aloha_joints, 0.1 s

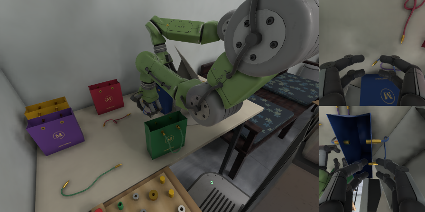R joints -22 9 53 30 134 140 -118, 464 -5 152, -31 1 -95, -4 -100 0, 18, tips 18 -17 147, 18 17 147, -18 17 146, -18 -17 147. L joints -10 -13 26 82 146 107 -23, 452 134 54, 13 -3 -99, 99 2 13, 30, tips 18 23 131, 18 -23 130, -18 -23 130, -18 23 130. Torso joints 821. Base. Camera -17 477 509, 60 -54 -59, -67 -74 -2
[-0.169, -0.222, 0.456, 1.437, 2.552, 1.867, -0.403, 0.24, 0.018, 0.023, 0.131, 0.018, -0.023, 0.130, -0.018, -0.023, 0.130, -0.018, 0.023, 0.130, -0.387, 0.159, 0.925, 0.528, 2.345, 2.436, -2.054, 0.15, 0.018, -0.017, 0.147, 0.018, 0.017, 0.147, -0.018, 0.017, 0.146, -0.018, -0.017, 0.147, 0.821, 0.000, 0.000, 0.000]

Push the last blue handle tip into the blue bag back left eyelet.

[-0.186, -0.149, 0.421, 1.338, 2.549, 1.844, -0.455, 0.24, 0.018, 0.023, 0.131, 0.018, -0.023, 0.130, -0.018, -0.023, 0.130, -0.018, 0.023, 0.130, -0.388, 0.168, 0.891, 0.536, 2.364, 2.409, -2.034, 0.14, 0.018, -0.017, 0.147, 0.018, 0.017, 0.147, -0.018, 0.018, 0.147, -0.018, -0.017, 0.147, 0.821, 0.000, 0.000, 0.000]
